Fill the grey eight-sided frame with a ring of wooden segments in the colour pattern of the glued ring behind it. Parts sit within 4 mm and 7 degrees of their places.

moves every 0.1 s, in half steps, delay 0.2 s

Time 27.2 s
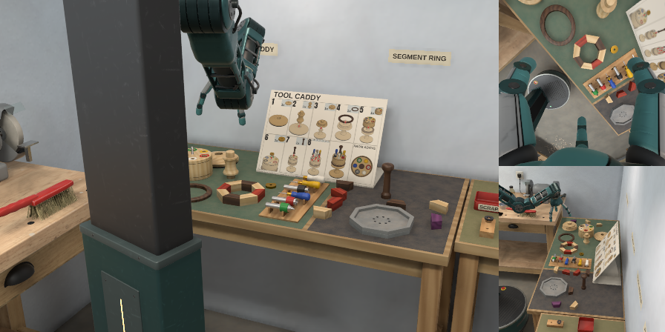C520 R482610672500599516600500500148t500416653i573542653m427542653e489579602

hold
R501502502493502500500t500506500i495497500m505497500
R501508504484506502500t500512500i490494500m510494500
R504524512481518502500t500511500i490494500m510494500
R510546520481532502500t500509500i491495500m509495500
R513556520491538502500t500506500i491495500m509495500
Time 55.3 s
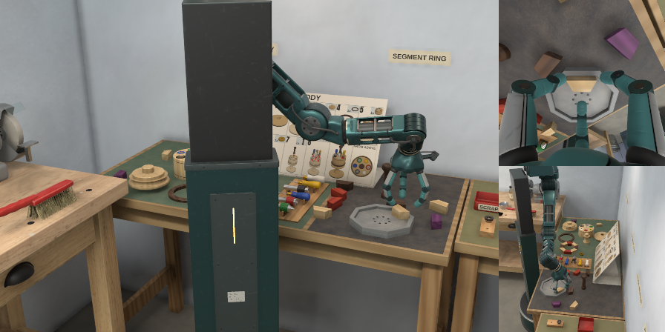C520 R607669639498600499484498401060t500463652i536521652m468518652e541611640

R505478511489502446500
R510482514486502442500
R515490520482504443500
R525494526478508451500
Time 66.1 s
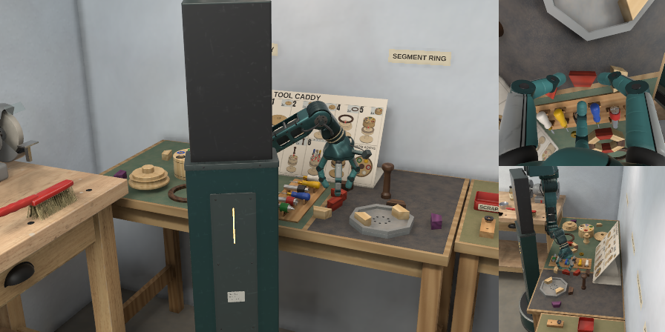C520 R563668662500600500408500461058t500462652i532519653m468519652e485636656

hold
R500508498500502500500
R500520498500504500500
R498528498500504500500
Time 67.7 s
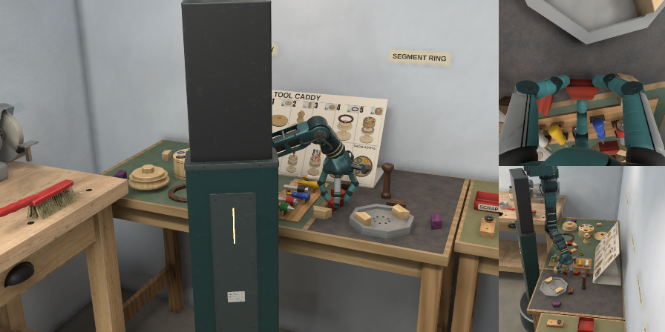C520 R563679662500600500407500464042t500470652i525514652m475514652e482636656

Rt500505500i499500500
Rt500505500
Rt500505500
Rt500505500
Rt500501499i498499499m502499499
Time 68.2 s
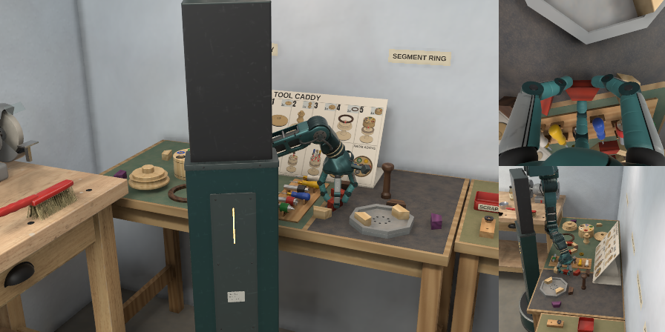C520 R563679662500600500407500464038t500475652i523513652m473515652e482636656

Rt500502499i494496498m507496498
hold
Rt500503499
hold
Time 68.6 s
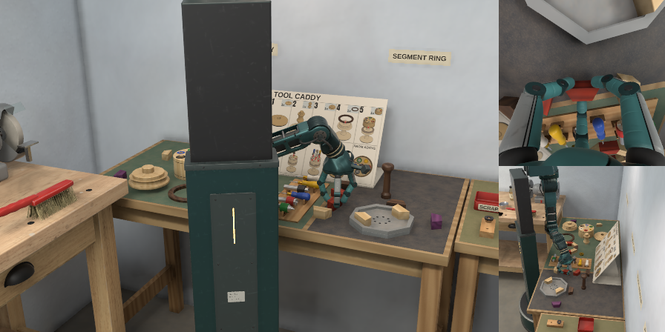C520 R563679662500600500407500464035t500478652i522513652m474515652e482636656

Ri498499499
hold
R500486500
R500462500
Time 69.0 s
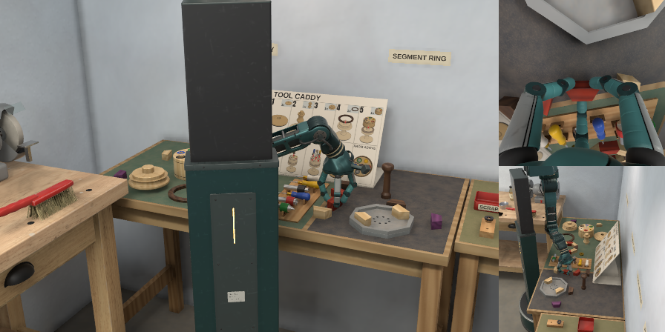C520 R563679662500600500407500464033t500479652i520511651m474515652e482636656

R502436498499500490500m506496498
R505416495502500472500
R505420491502498458500
R508442485501498448500
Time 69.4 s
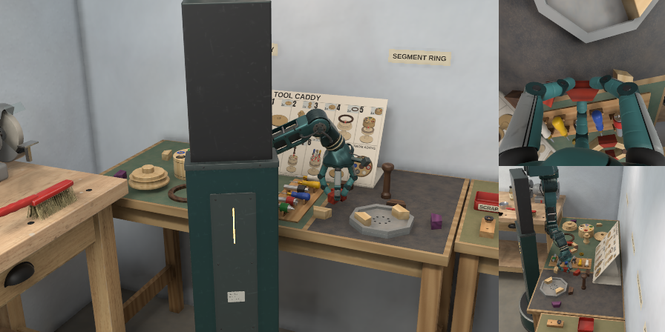C520 R563672661503600500407503464033t500479652i520512651m474515652e482636656

R512464484499498445500i497500499m506496498
R515476482497498445500i497500500m506496498
R519486480497498451500i498500500m506496498
R523494479494498459500i498500500m506495498
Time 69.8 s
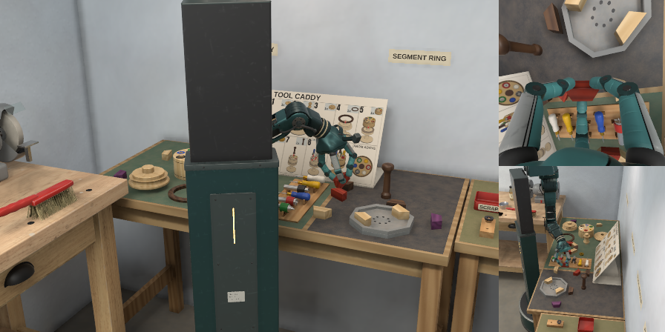C520 R566658659538593501414536463033t500479652i520512651m474515652e468634658

R537498465490498468500i497500499m506495498
R560500444485498480500i497500499m506495498
R582500429478496487500i497500499m506496498
R594500420475494493500i497501499m506495498
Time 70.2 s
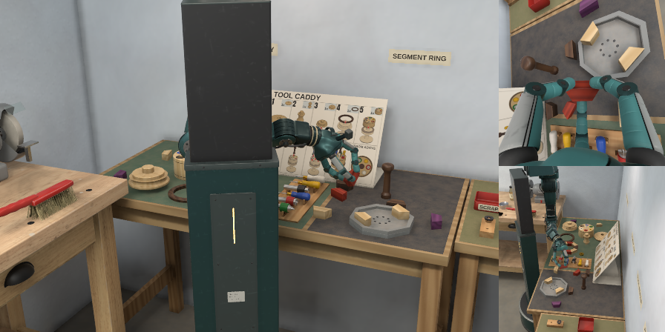C520 R571655655563578499428557460033t500479652i520512652m474515652e460632662

R591504424477492505500i497501499m506495498
R580508434483492522500i498501499m506495498
R561512450493494539500i497501499m506495498
R543514466501496553500i497501500m506495498
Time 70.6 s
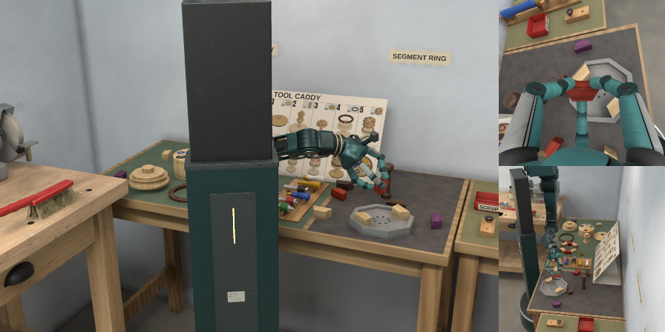C520 R592656637568572489435554447033t500479652i520512652m474515652e480636658

R530516476508496560500i497501500m506495498
R525520479512496562500i497501500m505495498
R521522483511498556500i497501499m505495498
R516520488510498546500i497501499m505495498
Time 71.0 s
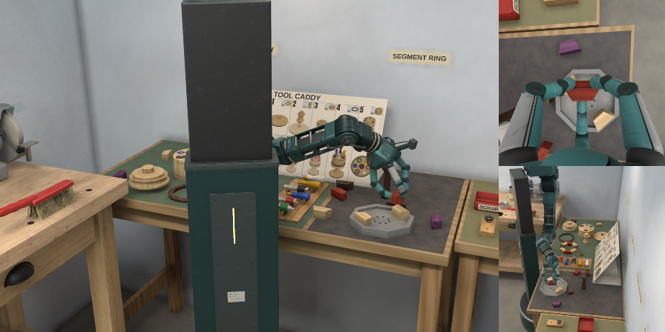C520 R601660629539592491423527443033t500479652i520512652m474515652e507632647

R511520493508498533500i497502499m505495498
R506520497505498521500i497502499m505495498
R502516500503500510500i497502500m505495498
Ri497502500m505495498
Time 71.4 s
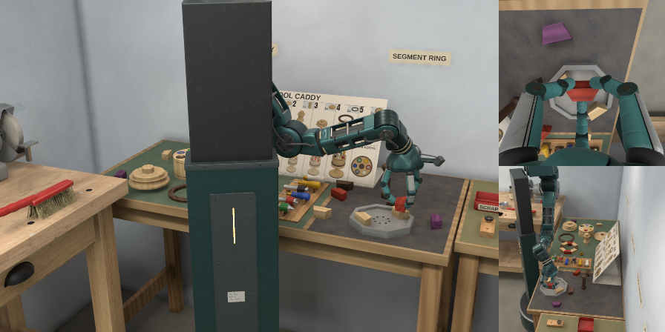C520 R604664626507600498418504443033t500479652i520512652m474515652e527622640

Ri497502500m506495498
Ri497502499m506494498
Ri497502499m505494498
R500504500i497502499m505494498
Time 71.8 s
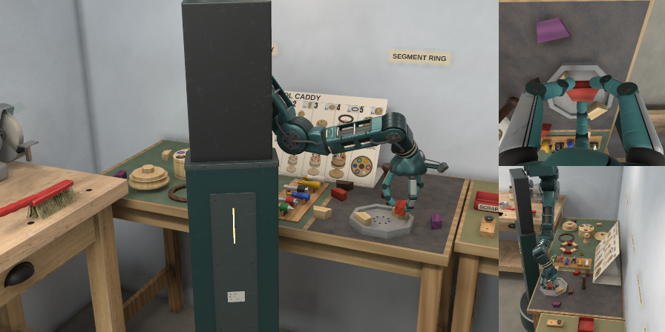C520 R604667626499600500418499443033t500479652i520512652m474515652e529620639

R502510500500502500500i497502499m505494497
R502516500i497502500m505494498
R500522500i497502500m505494498
R500524500i497502499m505494498
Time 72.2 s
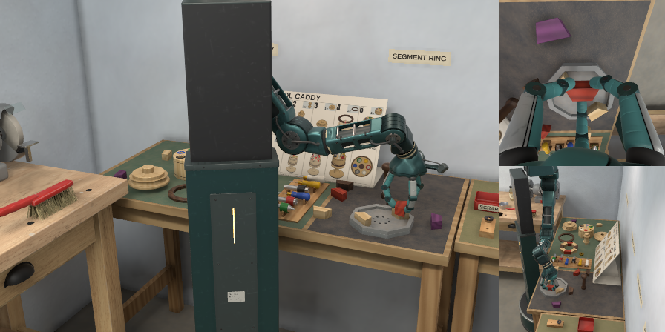C520 R605668626499600500418499443033t500479652i520512652m474515652e529620639

R500524500i497502499m505494498
R500520500i497502499m505494498
R502518500i497502500m505494498
R504514503i497502500m505494498
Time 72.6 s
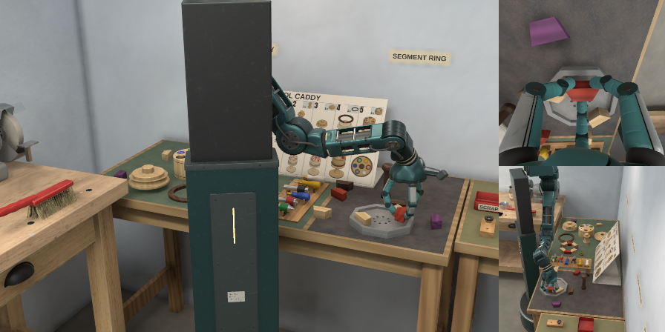C520 R605673626499600500418499443033t500479652i520512651m474515652e529620639

R506508503500500500500i497502500m505494498
R508504501i497502499m505494498
R508502499i497502499m505494498
R506500501i497502499m505494498
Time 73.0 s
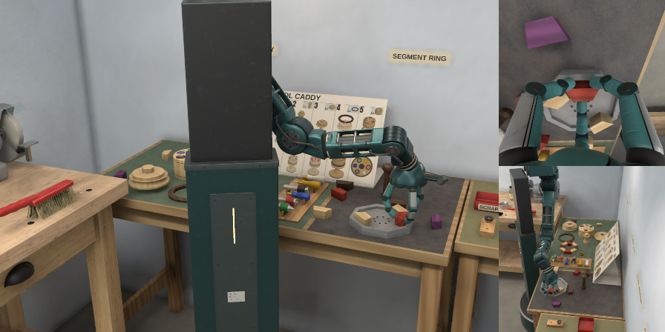C520 R605676626499600500418499443033t500479652i520512652m474515652e529620639

Ri497502500m505494498
Ri497502500m505494498
Rt500501500i498502500m504496499
Ri498502500m504496499
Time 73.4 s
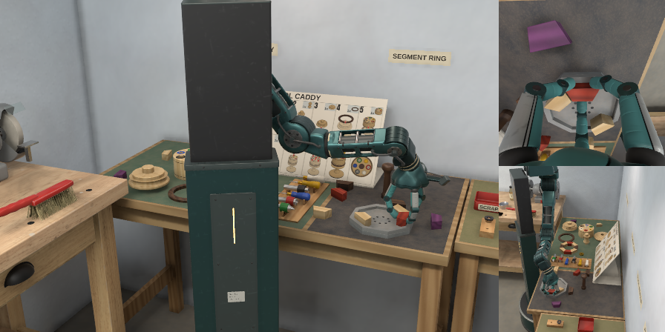C520 R607676626499600500418499443033t500479652i520512651m474515652e531619639

Ri499501500m502498499
Rt500500499m501500500
Rt500499500i501500500m499500500
Rt500498500i502501500
Rt500497500i503502500m499501499
Rt500497500i503502500m498501499
Rt500493500i505503500m496502499
Rt500493500m497502500
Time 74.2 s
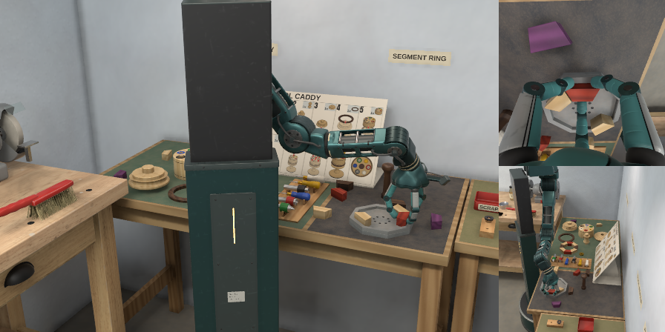C520 R607676626499600500418499443038t500476652i522513652m472516652e531619639

Rt500495501m499501501
Rm501499501
R498486500t500493500i506503500m497502500
R500462500t500494500m498501500
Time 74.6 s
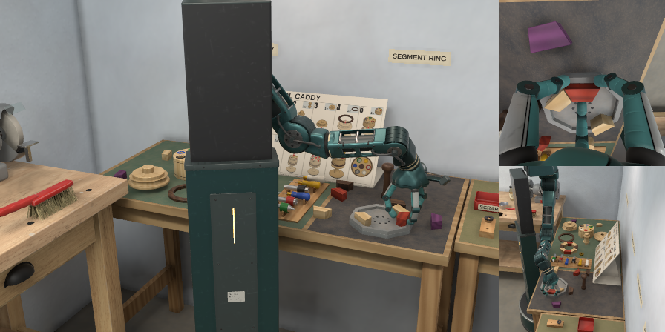C520 R607676626499600500418499443049t500469652i527515652m469518652e531619639

R498442500499500494500m499501500
R494432501496502481500
R485438504492504467500
R477452509490504454500
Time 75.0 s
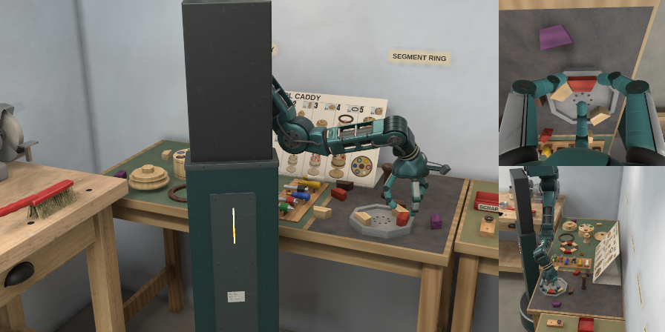C520 R607667626503600499418502443058t500463652i532518652m467519652e530620639

R472466512489506448500
R468474512489506444500
R464482513492506442500
R459488517494508443500
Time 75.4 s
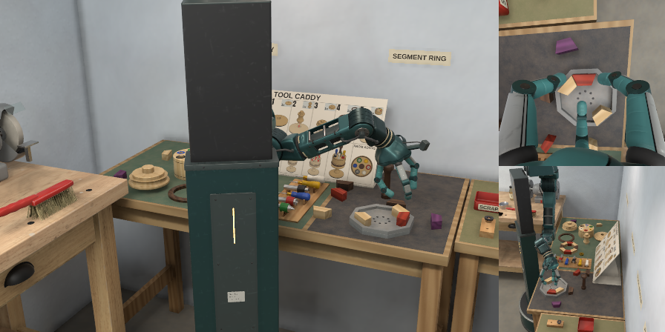C520 R603657628537593491420526446058t500463652i532519652m468519653e513630645

R440494524500514456500
R415498533512518473500
R398500540520520487500
R393500542525520497500
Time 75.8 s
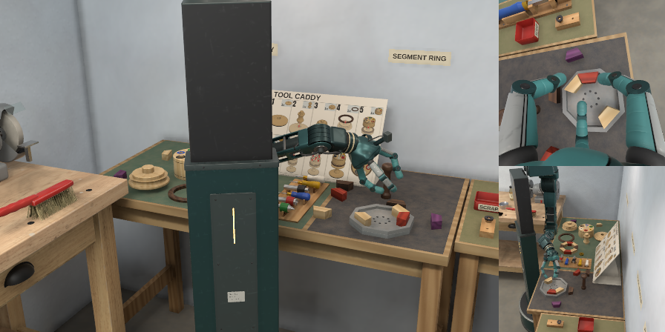C520 R592654632566574486430553451058t500463652i532519652m468519653e486636655

R395502542526520504500
R402506539523518507500
R421508534518514515500
R448510523515510524500
